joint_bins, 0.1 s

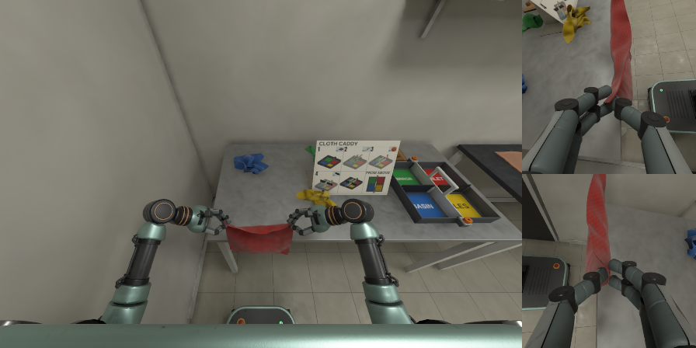R joints -5 11 114 53 -90 6, 425 -122 992, 18 67 -72, 97 1 26, 0, tips 0 -9 147, 12 8 149, -12 6 147. L joints -5 15 114 56 -89 7, 424 137 991, 19 -67 -72, -97 0 -26, 0, tips 0 5 146, 12 -5 148, -12 -1 147. Torso joints 851. Base. Head 0 49. Camera 130 0 1610, 66 0 -75, 0 -100 0

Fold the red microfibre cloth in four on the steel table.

135 126 119 126 131 122 0 128 128 128 128 128 128 128 128 128 135 125 119 126 130 122 0 128 128 128 128 128 128 128 128 128 128 128 128 128 128 128
